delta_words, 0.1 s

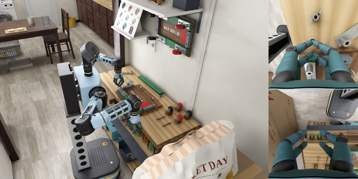R 6 967 964, 1 100 0, -51 0 86, 33, tips 19 -25 131, 19 25 131, -19 25 131, -19 -25 131. L -137 1068 1640, 0 100 0, 90 0 43, 0, tips 19 6 131, 19 -9 131, -19 -6 130, -19 6 130. Base. Camera 1129, 0 57 82, 100 -1 0

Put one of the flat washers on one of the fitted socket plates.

R right 0t500499500i500500500m500500500r500500500 L right 8 up 36 near 33 cw 25 open 1t500494497i500508496m500506497r500494497
